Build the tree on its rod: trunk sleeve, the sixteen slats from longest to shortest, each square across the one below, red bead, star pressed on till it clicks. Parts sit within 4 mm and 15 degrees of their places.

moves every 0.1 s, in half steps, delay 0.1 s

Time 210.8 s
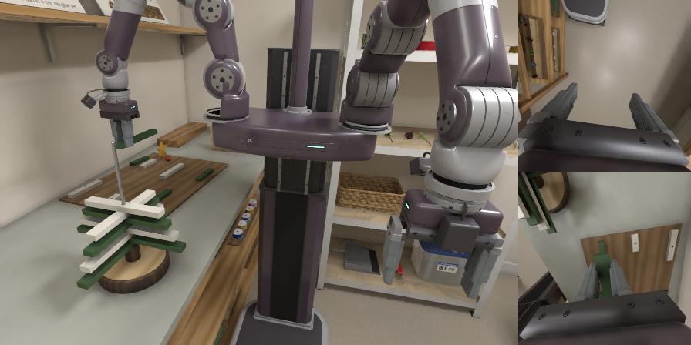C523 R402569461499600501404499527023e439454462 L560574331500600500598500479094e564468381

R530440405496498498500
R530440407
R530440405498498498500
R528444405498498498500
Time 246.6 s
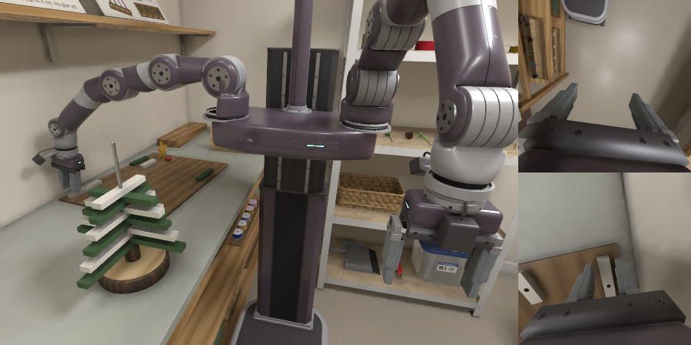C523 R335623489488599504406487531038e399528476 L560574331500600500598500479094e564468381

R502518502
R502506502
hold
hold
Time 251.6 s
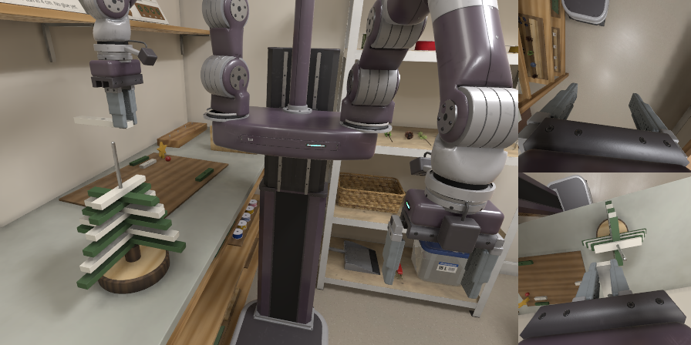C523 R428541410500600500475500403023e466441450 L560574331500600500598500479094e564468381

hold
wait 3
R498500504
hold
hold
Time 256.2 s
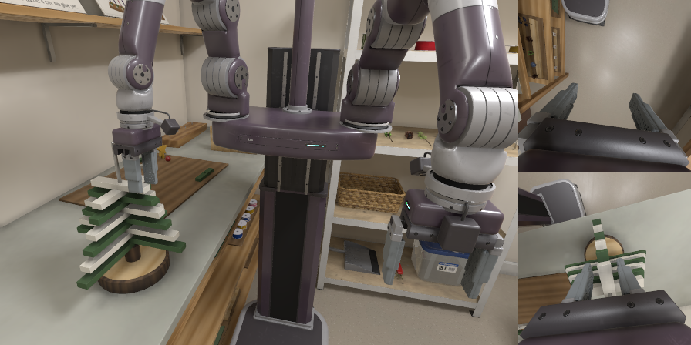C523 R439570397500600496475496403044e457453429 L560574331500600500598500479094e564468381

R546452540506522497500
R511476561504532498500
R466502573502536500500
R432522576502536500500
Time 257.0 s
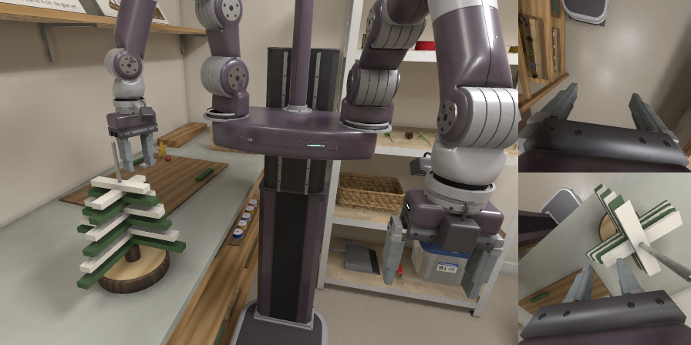C523 R427569420502600499437500422044e453449440 L560574330500600500598500479094e564469381

R414532574500532502500
R414534576500534504500
R420536579502534504500
R437538586502536502500
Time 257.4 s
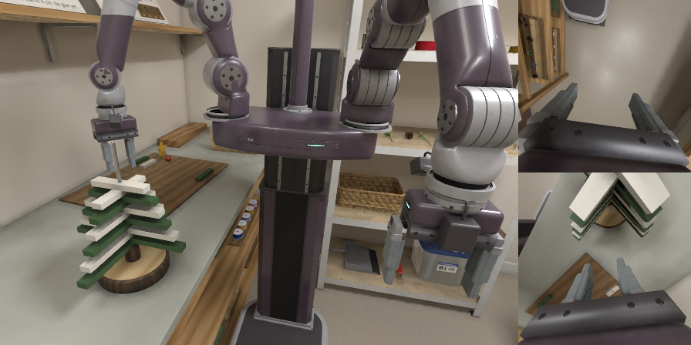C523 R409577434501600498421500439044e438455445 L560574331500600500598500479094e564468381

R454540592502538502500
R476542598502540502500
R498540598502540502500
R523538600502538502500
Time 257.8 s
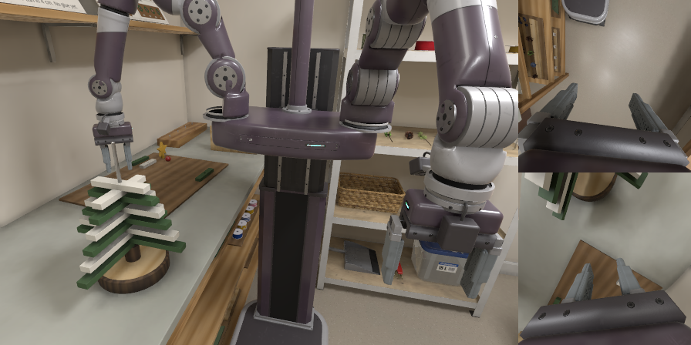C523 R401585452501600498407501462044e427462455 L560574331500600500598500479094e564468381

R545538601502536502500
R558536597502536502500
R566534593502534502500
R568534593502532500500
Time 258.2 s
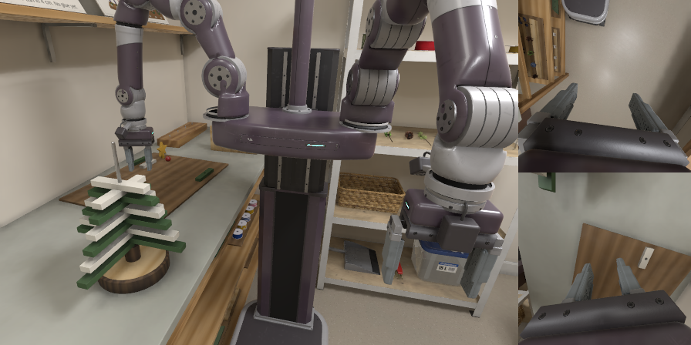C523 R409593472500600498401500487044e425467469 L560574331500600500598500479094e564469381

R570536592502532500500
R572538590502532500500
R574540588502532500500
R569544582502530500500
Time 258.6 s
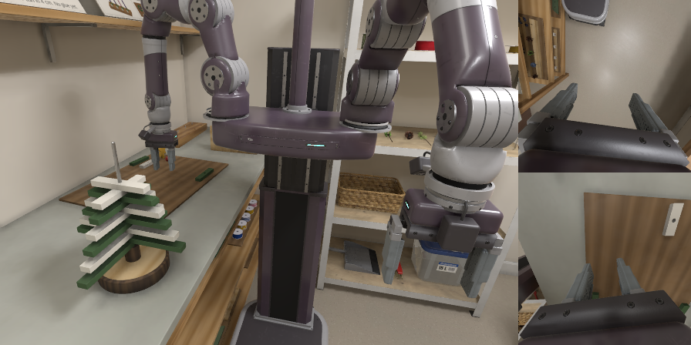C523 R422600490500600498401500510044e432473483 L560574331500600500598500479094e564469381

R560548573502528500500
R551552558504522500500
R540552543504516500500
R526546528502510500500
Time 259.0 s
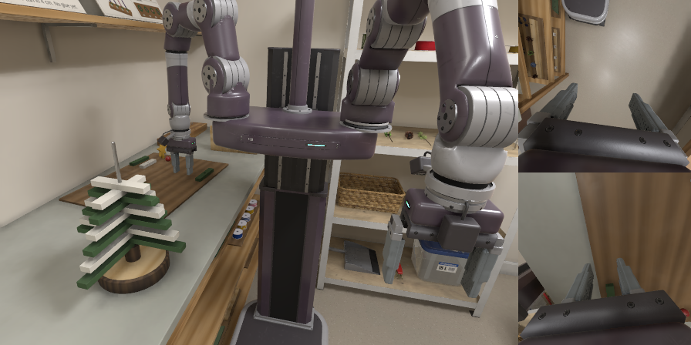C523 R433610504499600498404500528044e441483495 L560573331500600500598500479094e564469381

R515538515502506498500
R509526507
R504516502
R502508502
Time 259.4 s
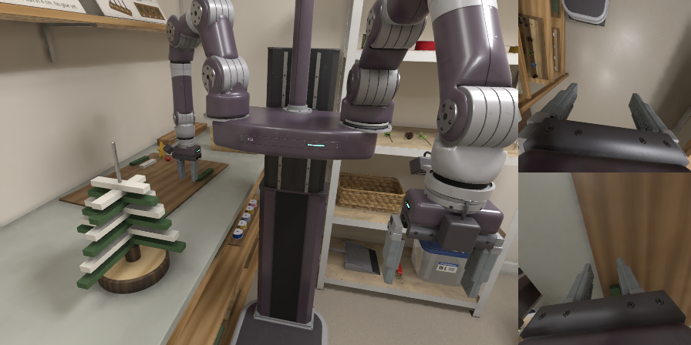C523 R435617507500600499405501531044e442490501 L560573331500600500598500479094e564469381

R502502500
hold
hold
hold
hold
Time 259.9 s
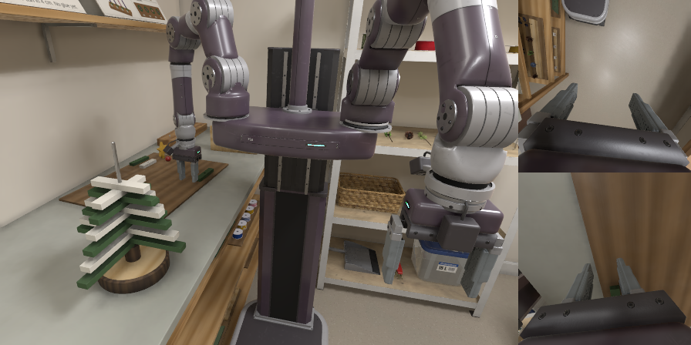C523 R436618507500600499405500531044e442491501 L560573331500600500598500479094e564469381

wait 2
R502498498 B496500500
B483500500
B468500500
R503500512 B457500499
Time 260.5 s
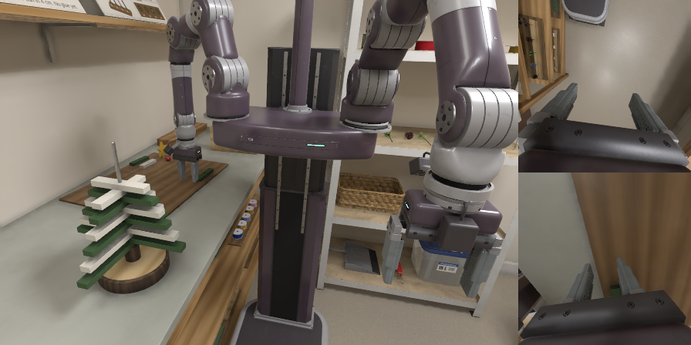C523 R436618508500600500405500531044e442491503 L560574332500600500598500479094e565469384

B455501499
B462501499
B478500500
hold
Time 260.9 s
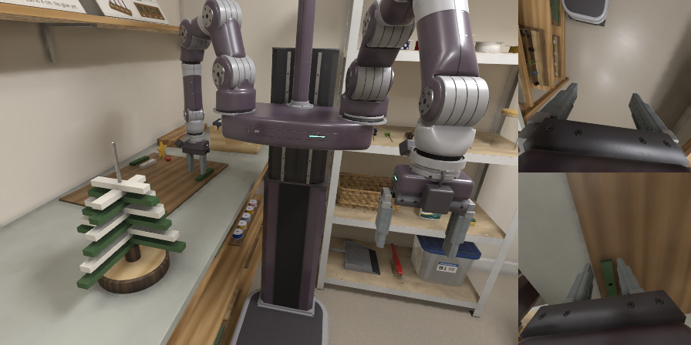C523 R440618528500600498405501532044e446491520 L564572352500600499598500479094e568468400

hold
hold
hold
hold
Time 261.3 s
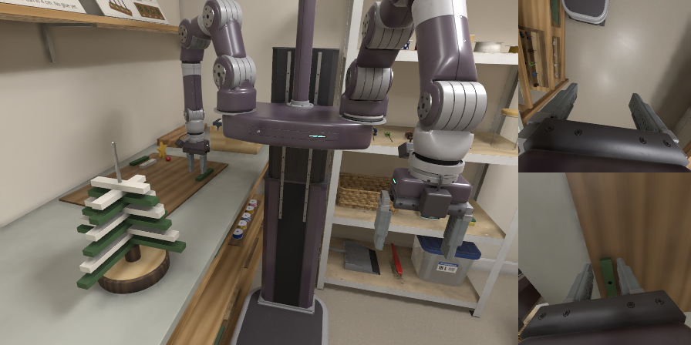C523 R440618526500600500405500531044e446491521 L564574350500600500598500479094e569469402

hold
hold
hold
hold
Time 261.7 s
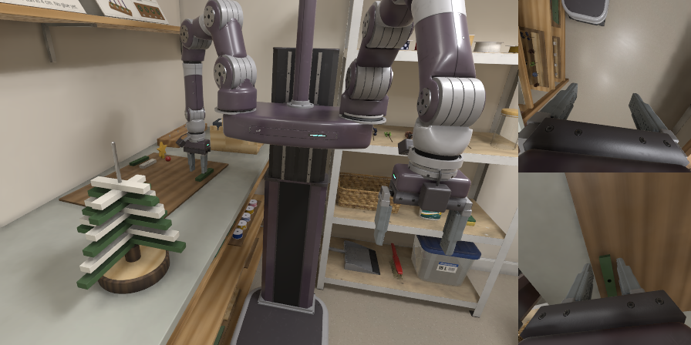C523 R441618528500600499405500531044e447491522 L564573352500600499598500479094e569468402

hold
hold
hold
hold
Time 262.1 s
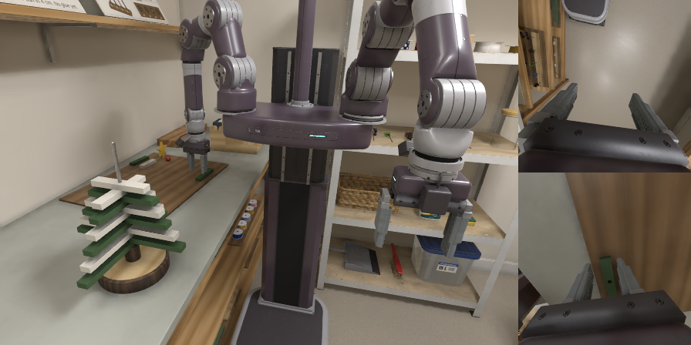C523 R440618528500600499405500531044e446491522 L564574351500600500598500479094e569469402

hold
hold
hold
hold
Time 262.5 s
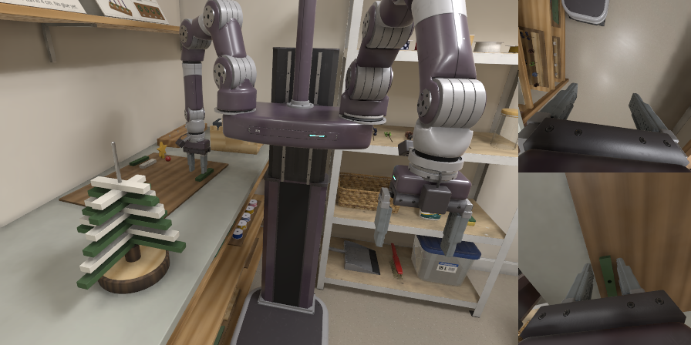C523 R440618528500600499405500531044e446491522 L564574352500600500598500479094e569469402

R502502502
R500514502
R500528502
R500538500
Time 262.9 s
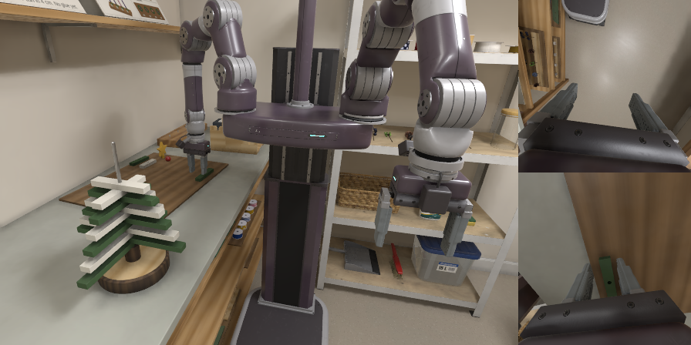C523 R440620528500600499405500531044e446493522 L564574352500600500598500479094e569469402

R502540500
R502532500
R502518502
R500506502
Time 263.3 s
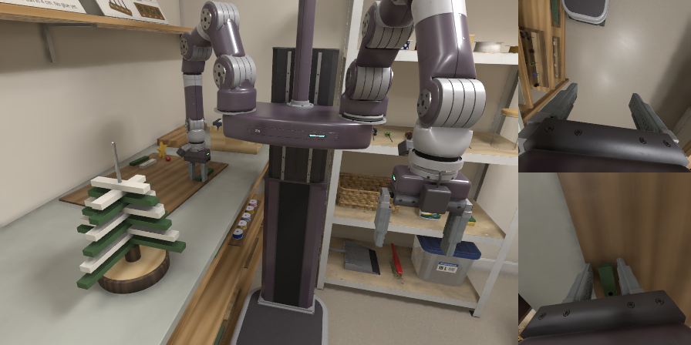C523 R440628528500600499405501531044e446500522 L564573352500600500598500479094e569469402

hold
hold
R500498500500500500460
R500498500500500500460
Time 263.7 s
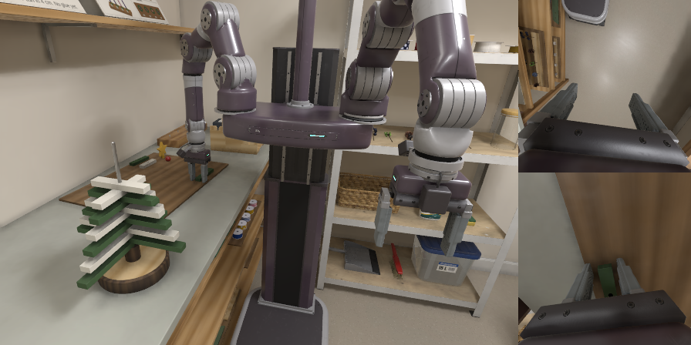C523 R440628528500600499405501531044e446501522 L564574352500600500598500479094e569469402

R502498500500500500468
hold
R502496502
R500478502
R498456498500498500500
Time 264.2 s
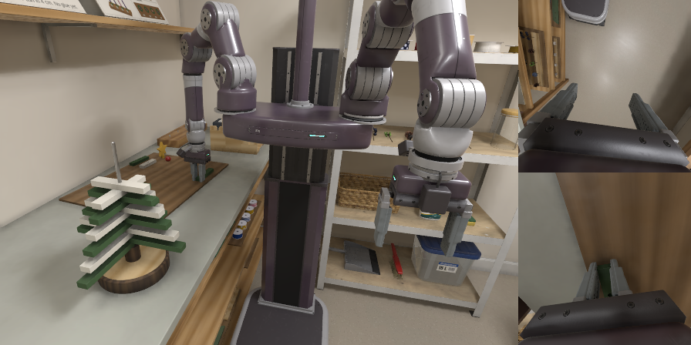C523 R440628528500600499405501531023e446501522 L564574352500600500598500479094e569469402

R491436489500488500500
R482430475500476500500
R475440466500466500500
R471456462498462498500
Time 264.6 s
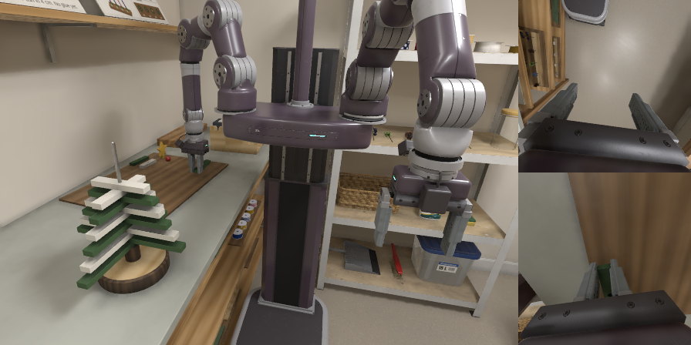C523 R438616526500600500403500523023e445490520 L564573352500600499598500479094e569469402

R469464463498460498500
R469466463498460500500
R469464463498460500500
R469462463498460500500
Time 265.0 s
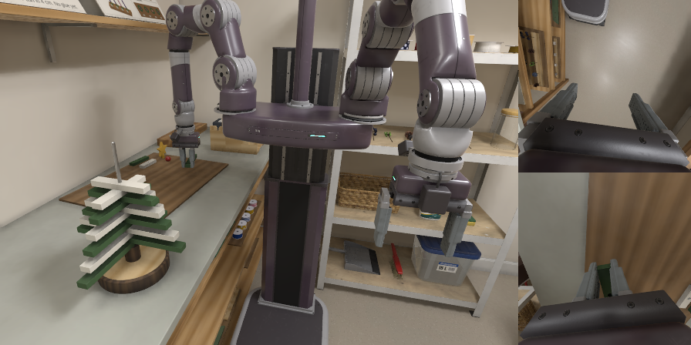C523 R432608518500600500400500496023e439481514 L564573352500600499598500479094e569469402

R469462463500458500500
R469464463500458500500
R469464463498460500500
R471464462498460500500
